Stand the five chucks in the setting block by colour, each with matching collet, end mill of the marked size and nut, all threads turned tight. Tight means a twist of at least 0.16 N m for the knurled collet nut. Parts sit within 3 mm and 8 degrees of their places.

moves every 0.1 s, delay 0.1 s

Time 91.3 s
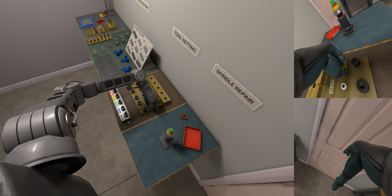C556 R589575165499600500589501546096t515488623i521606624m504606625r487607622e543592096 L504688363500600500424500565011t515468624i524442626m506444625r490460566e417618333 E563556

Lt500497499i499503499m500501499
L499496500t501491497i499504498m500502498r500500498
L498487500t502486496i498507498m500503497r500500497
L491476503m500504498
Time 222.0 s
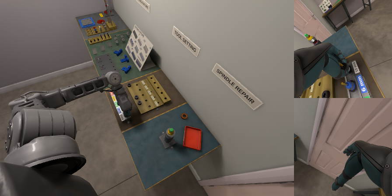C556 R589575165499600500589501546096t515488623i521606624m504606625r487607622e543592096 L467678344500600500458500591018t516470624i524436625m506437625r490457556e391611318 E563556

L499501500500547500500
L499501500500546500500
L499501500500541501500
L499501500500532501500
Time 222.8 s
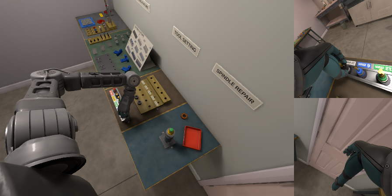C556 R589575165499600500589501546096t515488623i521606624m504606625r487607622e543592096 L467678344500600500537500593018t515470624i524437625m506437625r490457556e403602335 E563556

L500501499500497500500t501489497i499505499m500506498
L500500499500494500500t500497500i500501500m500501500
L500500499500488500500t500502500i500498500m500499500
L500500499500481500500t500503500i500496500m500496500
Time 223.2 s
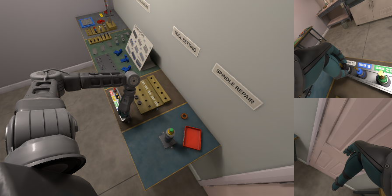C556 R589575165499600500589501546096t515488623i521606624m504606625r487607622e543592096 L467678344500600500530500595021t514472625i524436625m506436626r490457556e402603334 E563556

L501501499500466500500t500504500i500495500m500496500
L500501499500451500500i500497500
L499501500500442500500i500499500m500497500r500501502
L499500500500441500500t501501500r500502506
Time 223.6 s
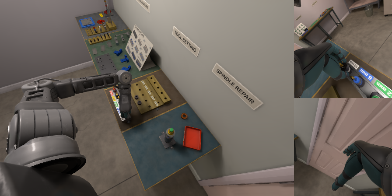C556 R589575165499600500589501546096t515488623i521606624m504606625r487607622e543592096 L467679344500600500471500596029t514475625i524432625m506432626r490457556e393610321 E563556

L500500501500441500500r500503507
L500500500500441500500r500502507
L500500500501441500500i500499500
L500500500501441500500r500500503
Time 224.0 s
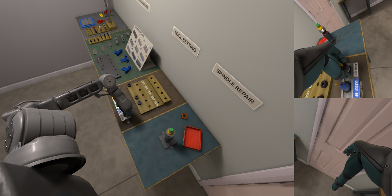C556 R589575165499600500589501546096t515488623i521606624m504606625r487607622e543592096 L467679344500600500410500543030t515476625i524432625m506431626r490460564e384617297 E563556

L500500500500441500500
L500500500500441500500
L500500499500441500500e516523432
L501500499501442499500t500494500i500504500m500506500
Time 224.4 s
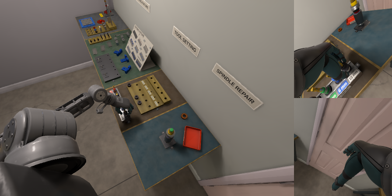C556 R588575165499600500589501546096t515488623i521606624m504606625r487607622e543592096 L467679344499600499407499463030t515476625i524431625m506430626r490460566e385623271 E563556

L502500499501442500500
L502500500500445500500t500494499i500504500m500506499e551529446
L502500500500463500500t500495500i499500500m500506500e533515471
L501499500501484501500t501500500m500506500
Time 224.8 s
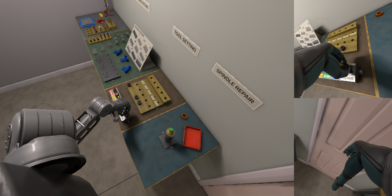C556 R589574165499600500589501546096t515488623i521606624m504606625r487607622e543592096 L467678344501600499450500413021t514471625i524434625m506436625r490460566e399633252 E563556

Lt501497499i499502499m500501499
L502500500500500500500t502490497i500506499m500502498r500500498
Lt502486496i500507499m500503497r500500497
L501500500
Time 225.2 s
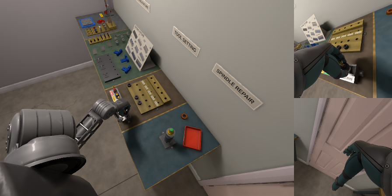C556 R588575165499600500589501546096t515488623i521606624m504606625r487607622e543592096 L467678344500600500456500410019t514470624i524435625m507438625r490460564e403634249 E563556

Lm499505498r500500497
L501500500500504500500t503486496i499507498r500500497
L501500501500523500500t503484496i498508498m500506498
L502500501500545500500t504483495m500506498r500499497
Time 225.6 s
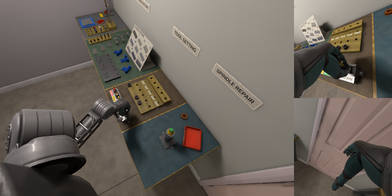C556 R589575165499600500589501546096t515488623i521606624m504606625r487607622e543592096 L467679344500600500446500416018t513470624i524436625m506439624r490460561e398632253 E563556

L501500501500556500500
L502500500499557500500i499509498r500499497e452449581
L502500499499557500500t502483495i499509497r500499497e474457577
L502500499499558500500e498483560
